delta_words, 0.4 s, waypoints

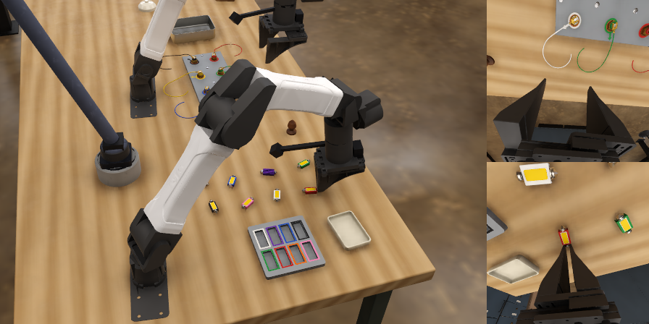R 180 850 837, 15 99 3, -7 -2 100, 8. L 63 752 1248, -3 100 0, -19 -1 98, 75. Camera 866, 1 68 73, 100 -1 0

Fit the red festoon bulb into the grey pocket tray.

R left 1 up 1 near 1 cw 1 close 5
